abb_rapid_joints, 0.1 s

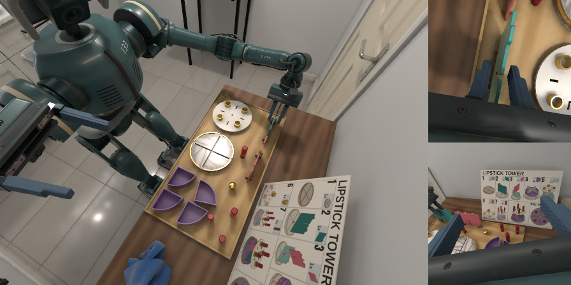R joints 33 89 26 139 -89 70 35, 358 -266 430, 91 29 -29, 33 -94 10, 110. L joints 69 29 -45 57 -98 98 -69, 599 213 98, 0 -46 -89, -100 0 0, 26. Torso joints 319. Base. Camera 598 -297 701, -23 45 -86, 89 45 0
T_ROB_R: MoveAbsJ [33.5,88.8,25.8,139.3,-88.8,69.6,35.3], vmax, fine, tool0;
T_ROB_R: g_MoveTo 110.0;
T_ROB_L: MoveAbsJ [69.4,29.2,-45.4,56.7,-98.4,97.8,-69.3], vmax, fine, tool0;
T_ROB_L: g_MoveTo 25.5;
Set_torso [319.3];
Set_base [0.0,0.0,0.0];

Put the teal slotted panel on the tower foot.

T_ROB_L: g_MoveTo 0.0;
Set_base [-0.2,0.0,0.0];
